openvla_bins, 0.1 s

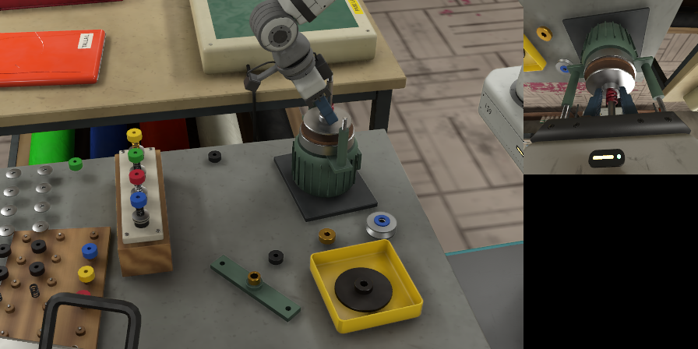R 123 -119 1461, 46 59 66, -27 -61 74, 32. Base. Camera 1020, 0 -77 -64

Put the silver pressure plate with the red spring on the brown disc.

128 128 128 128 128 129 1 128 128 128
